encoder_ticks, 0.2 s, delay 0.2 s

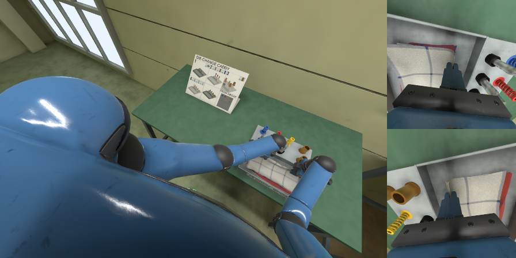R joints 12 21 75 2 -88 -103, 584 -318 40, 14 0 -99, -99 -1 -14, 3. L joints -36 42 40 -5 -75 -53, 583 -119 40, 15 0 -99, 99 1 15, 3. Torso joints 747. Base. Camera 89 39 839, 44 30 -85, 55 -83 0
2187,2283,2905,2068,1048,879,3,1643,2521,2504,1988,1196,1449,3,747,0,0,2048

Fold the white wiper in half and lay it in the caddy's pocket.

2183,2300,2865,2064,1068,882,0,1650,2556,2424,1992,1239,1445,5,747,0,0,2048
